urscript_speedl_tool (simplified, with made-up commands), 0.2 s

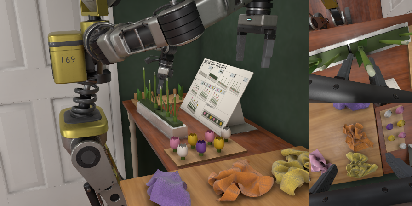R 265 154 837, -8 100 -3, -29 0 96, 110. L 9 388 1406, -24 97 3, 12 0 99, 34. Base. Camera 546, -1 31 95, 100 4 0

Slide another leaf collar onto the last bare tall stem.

right: speedl(in_tool([0.000, 0.000, 0.000, 0.00, 0.00, 0.00]), a=5)
right: rq_move(0)
left: speedl(in_tool([0.048, 0.002, -0.191, 0.00, 0.00, 0.00]), a=5)
left: rq_move(177)
set_base([0.000, 0.000, 0.00])
